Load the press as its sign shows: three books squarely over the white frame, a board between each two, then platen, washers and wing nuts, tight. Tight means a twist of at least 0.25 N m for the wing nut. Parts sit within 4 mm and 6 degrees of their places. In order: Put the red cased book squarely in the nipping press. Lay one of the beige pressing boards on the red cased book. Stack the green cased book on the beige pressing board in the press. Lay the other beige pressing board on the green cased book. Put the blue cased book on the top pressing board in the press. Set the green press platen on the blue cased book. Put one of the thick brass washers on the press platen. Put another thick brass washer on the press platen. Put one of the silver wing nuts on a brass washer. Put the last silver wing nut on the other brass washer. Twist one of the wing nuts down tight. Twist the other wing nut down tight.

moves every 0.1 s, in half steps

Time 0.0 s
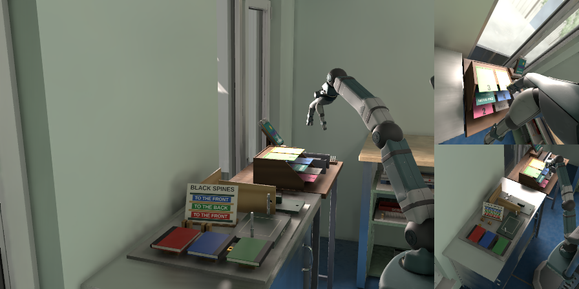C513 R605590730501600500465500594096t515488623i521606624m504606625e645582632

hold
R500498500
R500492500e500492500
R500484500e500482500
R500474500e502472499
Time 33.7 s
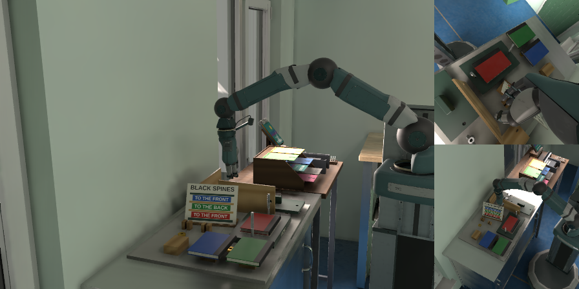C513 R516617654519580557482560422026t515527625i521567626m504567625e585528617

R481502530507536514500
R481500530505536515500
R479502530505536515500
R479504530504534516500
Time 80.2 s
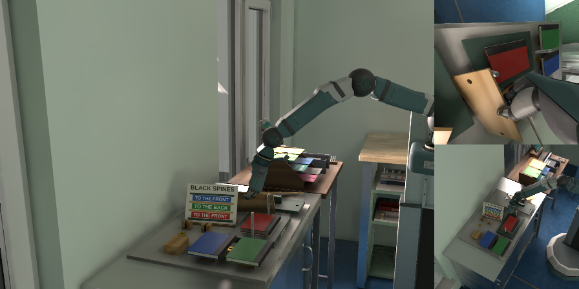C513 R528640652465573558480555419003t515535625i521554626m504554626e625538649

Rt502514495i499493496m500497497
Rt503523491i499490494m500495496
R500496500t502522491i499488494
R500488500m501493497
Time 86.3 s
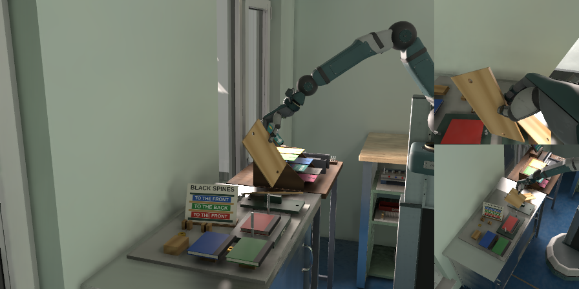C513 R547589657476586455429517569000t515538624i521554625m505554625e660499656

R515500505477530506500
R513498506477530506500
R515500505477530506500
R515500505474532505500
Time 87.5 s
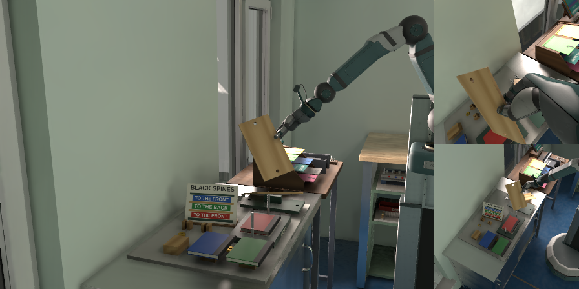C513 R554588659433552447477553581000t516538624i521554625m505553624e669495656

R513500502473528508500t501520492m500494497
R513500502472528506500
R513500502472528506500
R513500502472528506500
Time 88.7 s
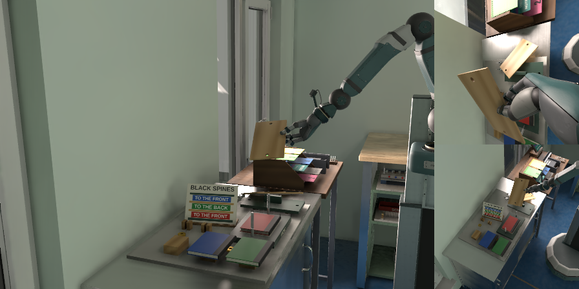C513 R561586661404515476504592540000t516538624i521554625m504553624e675492655

R513510500470524507500
R511532500470524507500
R511558500470522507500
R506586500478518504500
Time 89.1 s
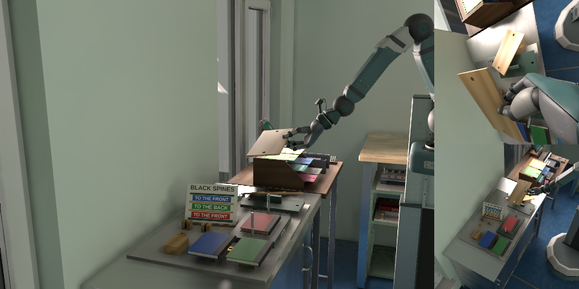C513 R563592662401507491505598519000t516538624i521554625m504553624e671494654

R504604499485510501500
R502610499494504500500
R502600499498502501500
R503576501
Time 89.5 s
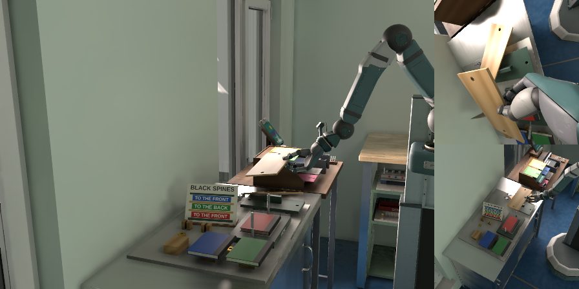C513 R564614662400505496505599512000t516538624i521554625m504553624e654503655

R503554501
R502526499
R500508500
Rt500521492m500495498
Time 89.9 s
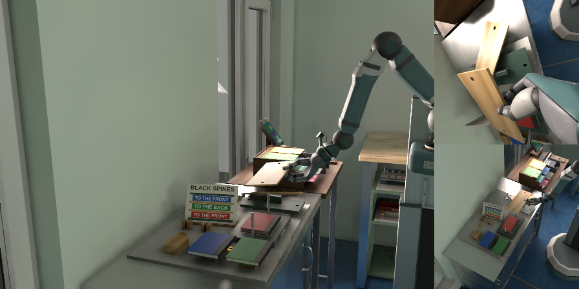C513 R564621662400505496505599512000t516538624i521554625m504553624e648508656

hold
hold
B503500501
B511500504
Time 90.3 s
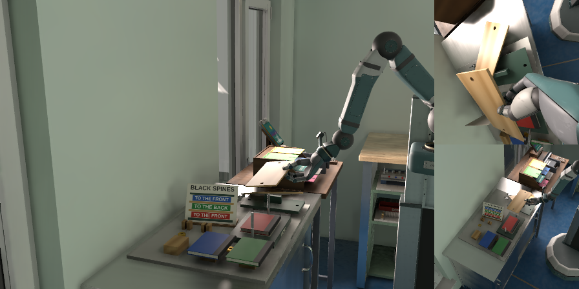C513 R564621662400505496505599512001t516538624i521554625m504553625e648508655

B522500508
B534501514
B545501520
B555501522
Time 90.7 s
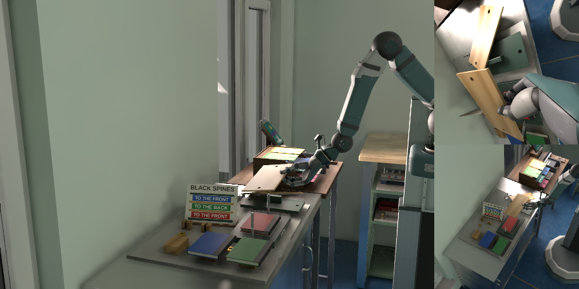C513 R559621646400506493505599512001t515538624i521554625m504553625e643508642

R501500497 B562502523
B567502526
B569502525
B569502523
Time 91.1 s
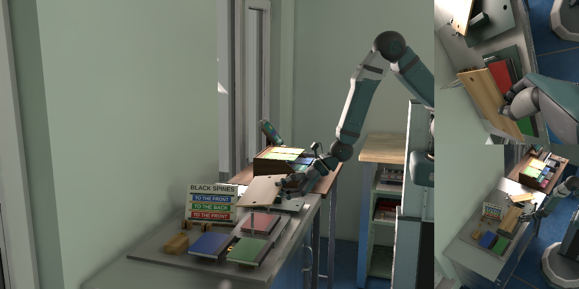C513 R551621611401506486504599513001t515538624i521554625m504553625e635508613

R500498500 B567502524
B563502522
B557501519
B549501516
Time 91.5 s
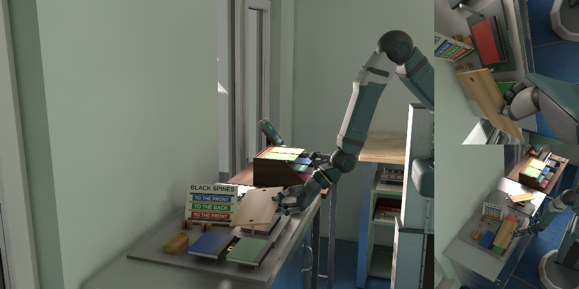C513 R545621576402506479503599513001t515538624i521554625m504553625e629508584

R501500504 B538501514
B527501510
B515501504
hold
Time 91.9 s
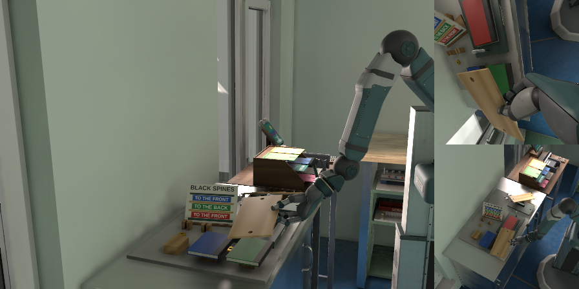C513 R543621560403506477503599513001t515538624i521554625m504553625e626508570

hold
hold
hold
hold
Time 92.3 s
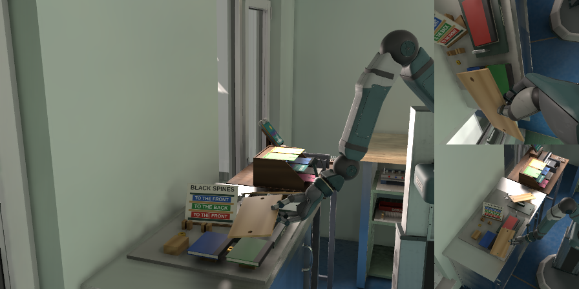C513 R543621561403506477503599513001t515538624i521554625m504553625e626508570

B500500500
hold
hold
hold
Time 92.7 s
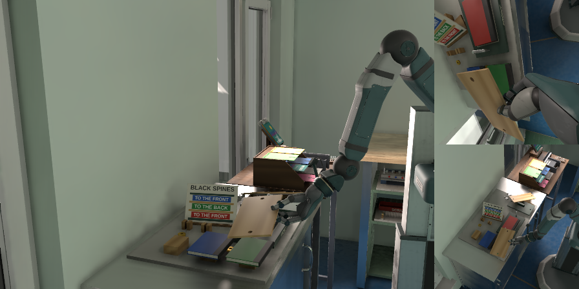C513 R543621561403506477503599513001t515538624i521554625m504553625e626508570

R500520502
R499544504
R497568505
R496584503500502500500
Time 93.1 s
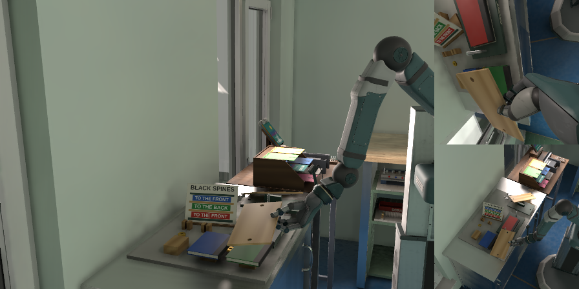C513 R542629561403506477503599513001t515538624i521554625m504553625e620513569

R497592505
R499588506
R499572504
R500554502
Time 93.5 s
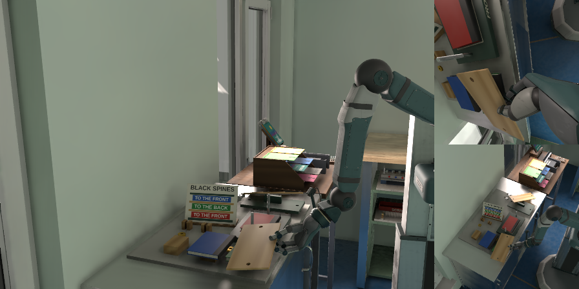C513 R542646562403505478503599513001t515538624i521554625m504553625e609528568

R500536502
R502524502
R500514500
hold
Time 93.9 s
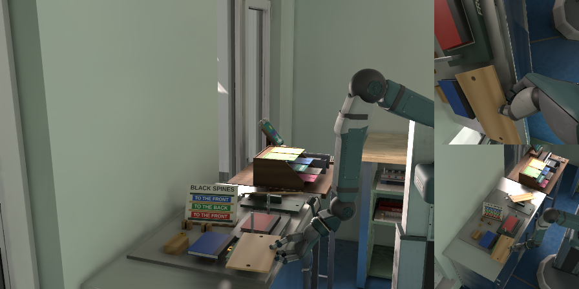C513 R542652562403505478502599513000t515539624i521555625m504553625e605533568

R500500500
hold
Rt499515494i500490496m500496498
Rt500505498i500497499m500498499
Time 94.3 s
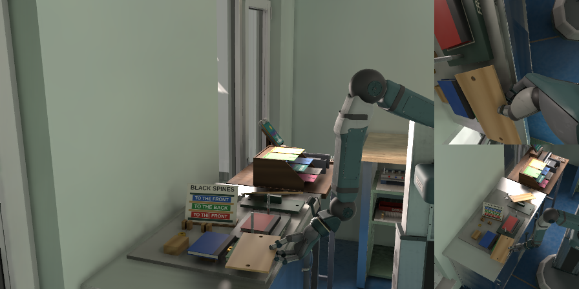C513 R542652562403505478503599513001t515538624i521555625m504554625e605533568

Rt500499500i500501500m500501500
Rt500497500i499503500m500503500
Rt500495500i500505500m500506500
Rt500490500i500511500m500511500
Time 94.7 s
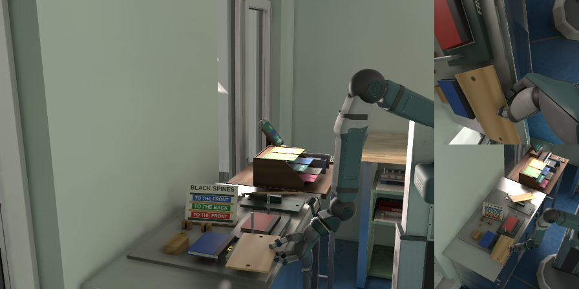C513 R542652562403506478503599513009t516534624i521558625m504557625e606533568

Ri500508500
Rt499495500
Ri500501500
hold
R502500498
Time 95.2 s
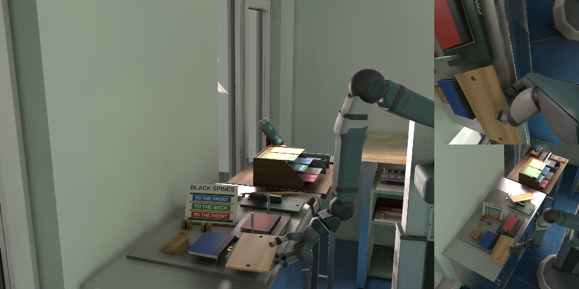C513 R542652562403506478503599513023t515528624i521565625m504566625e605533568

R512500486500498500500
R522500474500494500500
R533498462500492500500
R534496458500490500500
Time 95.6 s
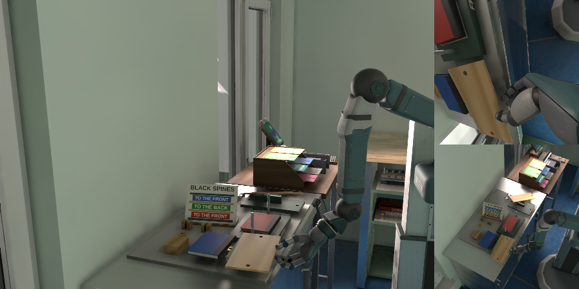C513 R547652556404506473502599513023t515528624i521565625m504566625e606533565

R520484471
R502474486
R486478498
R476490504500502500500
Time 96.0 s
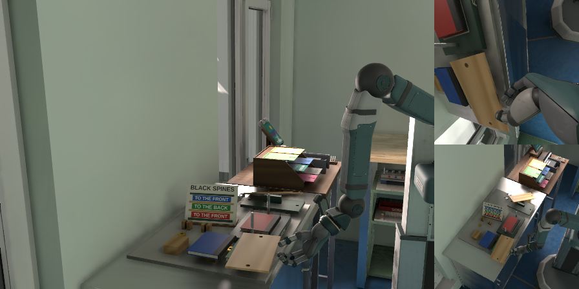C513 R547648554404506472502599513023t515528625i521565625m504566625e609529563

R475498506
R479500505500502500500
R486500504
R494498503
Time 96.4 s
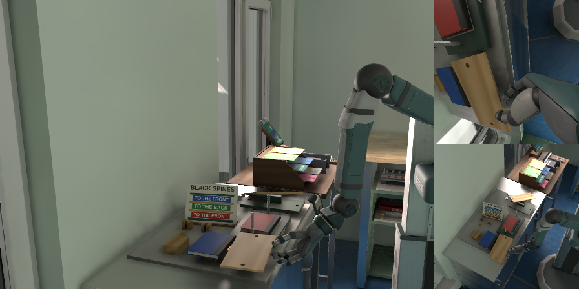C513 R543648555404506473502599513023t515528624i521565625m504566625e608530564

R504490499
R514480496
R521462495500498500500
R525448494
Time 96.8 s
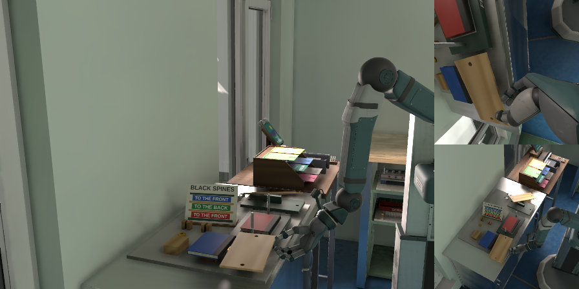C513 R546642554404506472502599513023t515528624i521565625m504566625e611525564

R521448495500498500500
R515460496
R508478497
hold
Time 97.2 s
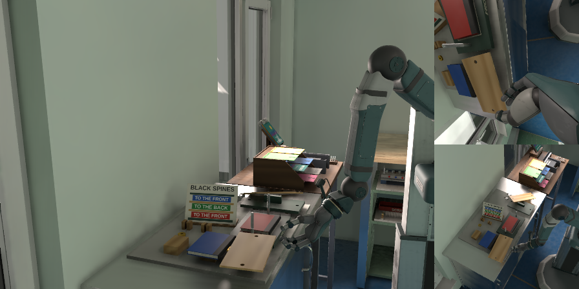C513 R549635553404506471502599513023t515528624i521565625m504566625e617518565

hold
hold
hold
R500478500t500489500i500512500m500512500
R500460500502498502500t500477500i500524500m500519500
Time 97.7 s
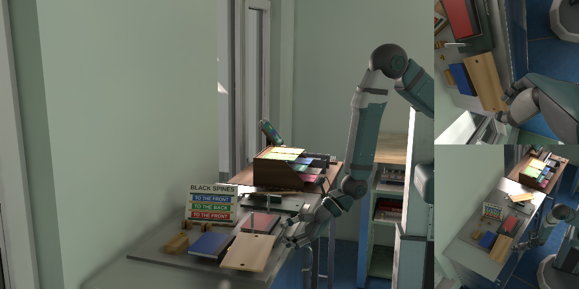C513 R548633553404506471502599513032t515523625i521570626m504571625e618516565

R499452506511492502500t500466500i500534500m500528501
R500460512521486503500t501465497i500537495m500535498
R497476517529482502500t501470493i500532490m500536492
R497494519531480501500t499479491
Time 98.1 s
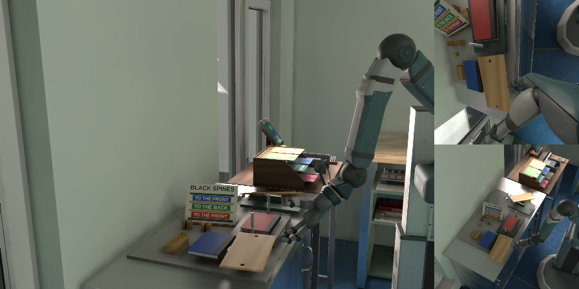C513 R548626555408510463499596528096t516484622i521613620m504611622e624510568

R497504519533478503500t499487493
R497506519533478503500t498494495
R495504521531478501500t501498498
R497504521531478501500t501499499
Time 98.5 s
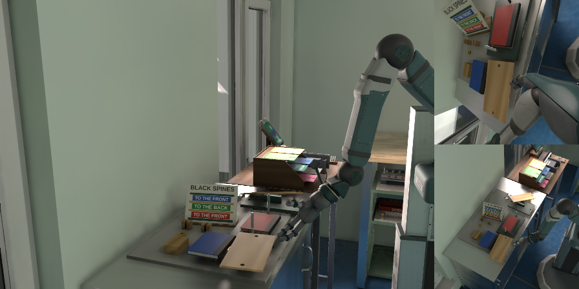C513 R548628559414518452491587548096t515475616i521619616m504619618e623510570

R497504521531478501500
R497504519533478501500
R495504519532478499500
R497504519530478499500
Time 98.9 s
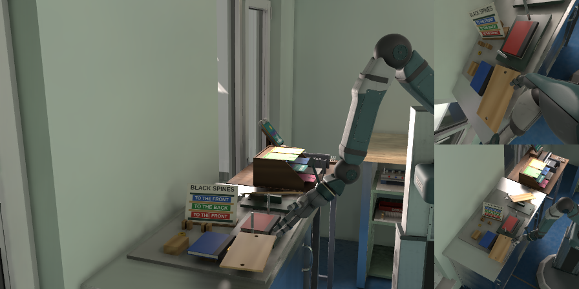C513 R548629562423530444482574565096t515475616i521619616m504619618e623510573

R497504519530478499500
R497504517530476499500
R495504517532476499500
R495502517530476499500
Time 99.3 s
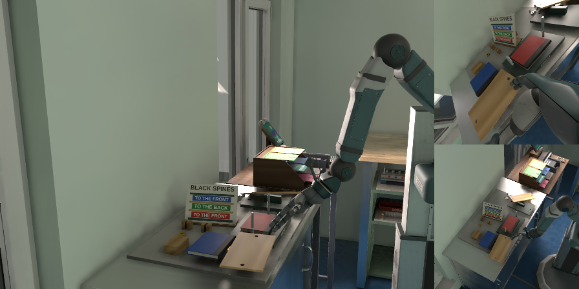C513 R547630565433544440470558575096t515475616i521619616m504619618e623510575

R497502519530476497500
R497504517530476497500
R497504517530474497500
R497504517530474497500
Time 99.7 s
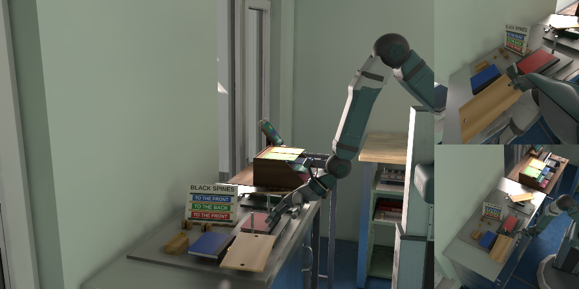C513 R547632569445558440457542580096t515475616i521619616m504619618e623510577

R497502517528476498500
R496502515528474498500
R496504515528474496500
R494504515528474496500
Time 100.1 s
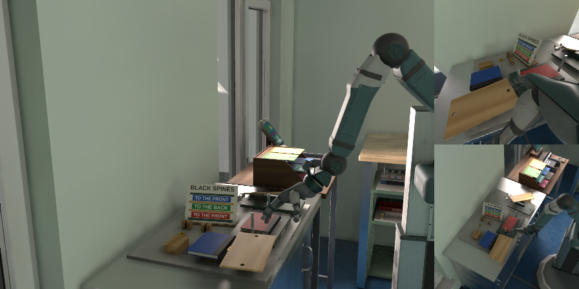C513 R547633572457571444443528578096t515475616i521619616m504619618e624509579

R494504515528474496500
R496504515528472498500
R496504515528472496500
R496504513528472496500
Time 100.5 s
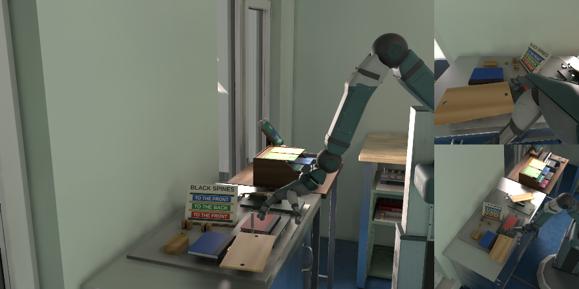C513 R546634575470582452429514569096t515475616i521619616m504619618e623510580

R496504513526472496500
R496504513526472496500
R496504515526472496500
R496504515526472496500
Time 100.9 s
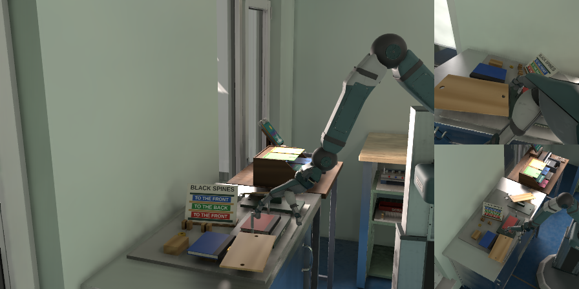C513 R546636579481591464417505555096t515475616i521619616m504619618e623510581

R496504513526472496500
R496504511526472496500
R498506511526470496500
R498506512525470494500
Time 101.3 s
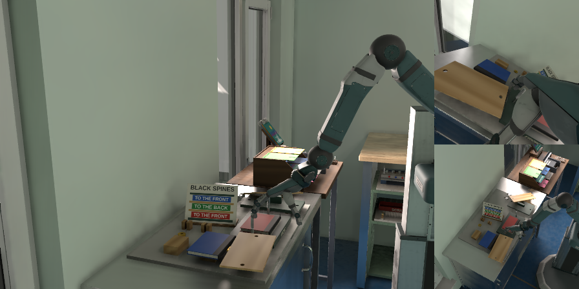C513 R545637581490597478407499537096t515475616i521619616m504619618e623510582

R498506512525470494500
R498504512524472496500
R498506511524472496500
R498506511523470494500
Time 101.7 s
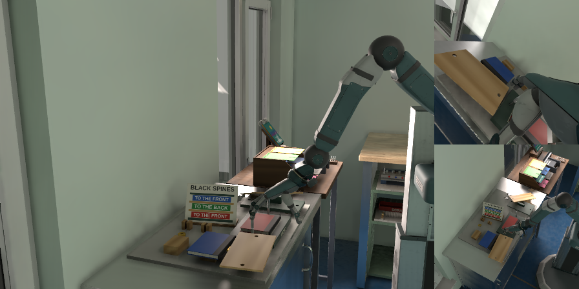C513 R545638584496600494401497517096t515475616i521619616m504619618e622511583

R498506511523472494500
R498504511520474497500
R499502508516480498500
R499502506510486498500
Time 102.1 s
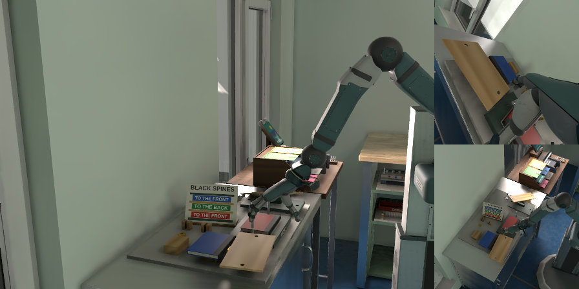C513 R545639587499600507400499500096t515475616i521619616m504619618e621512583

R500502502506494499500
R500502500502498500500
R500500500
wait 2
B503500498
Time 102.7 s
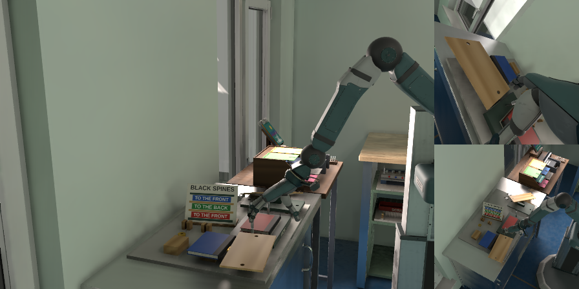C513 R545639587499600508400499498096t515475616i521619616m504619618e621512583

B511500493
B524500486
B537499478
R499500496 B548499471
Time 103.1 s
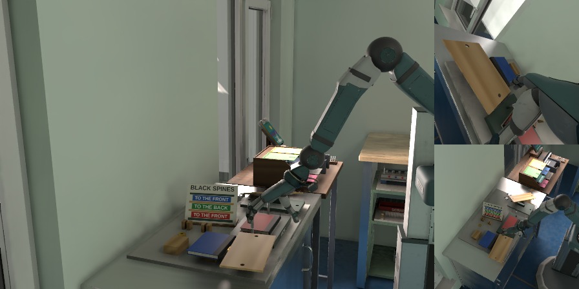C513 R543639584499600508400499501096t515475616i521619616m504619618e619512577

B556498466
R500500502 B563498463
B567497460
B568498461
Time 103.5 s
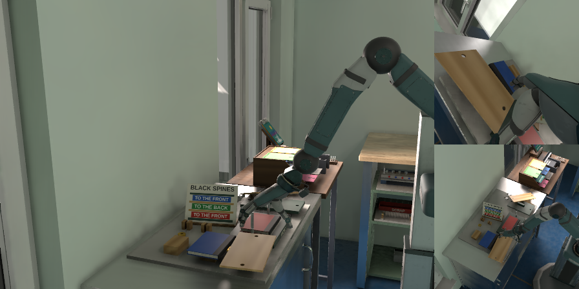C513 R536639575500600508401499512096t515475616i521619616m504619618e611512560

B566498462
B562498464
B555498466
B546499473
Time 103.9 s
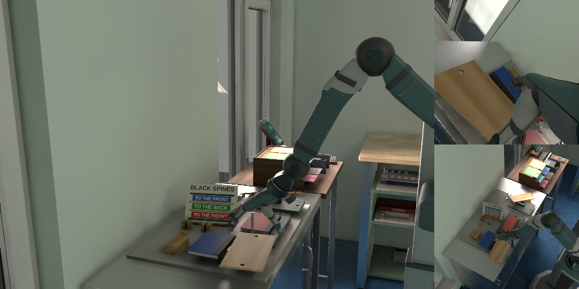C513 R528639566501600508403499522096t515475616i521619616m504619618e601512543

B535499481
B523499487
R501500502
hold
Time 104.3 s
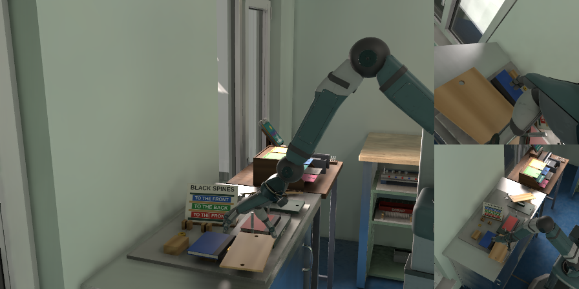C513 R524639562502600508404499526096t515475616i521619616m504619618e596512536

hold
hold
hold
hold
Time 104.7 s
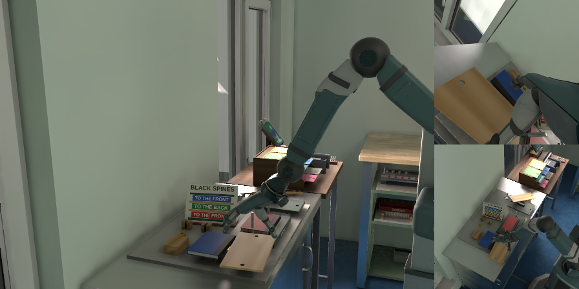C513 R524639562502600508403499526096t515475616i521619616m504619618e596512536

hold
B500500500
hold
hold
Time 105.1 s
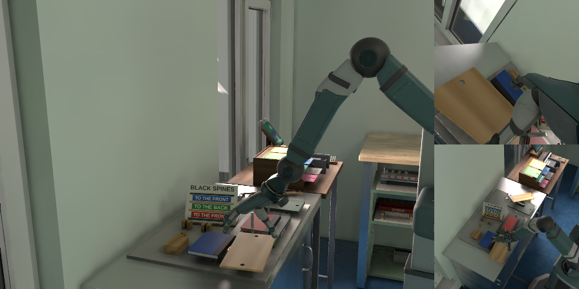C513 R524639562502600508403499526096t515475616i521619616m504619618e596512536

hold
R501518497
R501538493499500503500
R499550494
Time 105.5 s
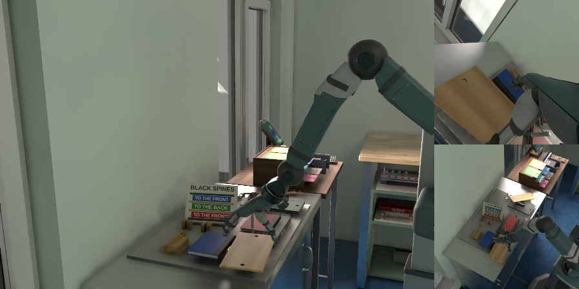C513 R524643561501600508404499526096t515475616i521619616m504619618e594514537

R500550496
R502540499
R500528500
R500514500
